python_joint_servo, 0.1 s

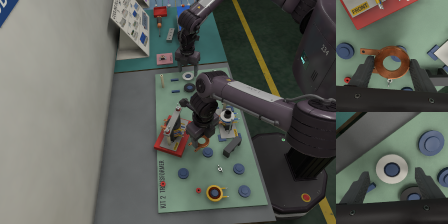R joints 109 46 -126 90 -68 13 72, 522 -296 835, 0 0 -100, -87 49 0, 73. L joints 115 27 -121 96 -69 20 -78, 510 135 893, 0 0 -100, -81 -59 0, 57. Torso joints 657. Base. Camera 587 587 1659, 4 -61 -79, -100 4 -9
right.servo_j([1.902, 0.805, -2.196, 1.571, -1.185, 0.228, 1.254])
right.gripper.move(0.073)
left.servo_j([2.003, 0.474, -2.108, 1.667, -1.202, 0.343, -1.360])
left.gripper.move(0.057)
torso.move(0.657)
base.move(0.000, 0.000, 0.000)

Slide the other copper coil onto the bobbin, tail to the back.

right.servo_j([1.903, 0.805, -2.196, 1.573, -1.186, 0.227, 1.255])
left.servo_j([2.042, 0.442, -2.052, 1.778, -1.219, 0.354, -1.371])
left.gripper.move(0.048)
